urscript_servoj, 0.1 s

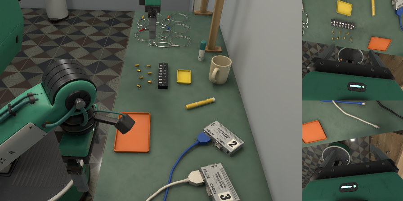R joints 62 66 -41 106 85 -115 35, 524 -436 215, 0 0 -100, 0 -100 0, 110. L joints 88 18 -63 81 83 -115 62, 638 68 277, 0 0 -100, 0 -100 0, 110. Torso joints 520. Camera 669 -753 696, -3 73 -68, 100 5 1
servoj([1.0836, 1.1495, -0.7175, 1.8563, 1.4862, -2.0058, 0.6030]) # right
rq_move(0) # right
servoj([1.5273, 0.3097, -1.1042, 1.4187, 1.4496, -2.0109, 1.0736]) # left
rq_move(0) # left
set_torso([0.520])

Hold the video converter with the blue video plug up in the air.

servoj([1.0913, 1.1476, -0.7169, 1.8543, 1.4897, -2.0137, 0.6036]) # right
servoj([1.5328, 0.3071, -1.1015, 1.4142, 1.4527, -2.0163, 1.0732]) # left
set_torso([0.496])
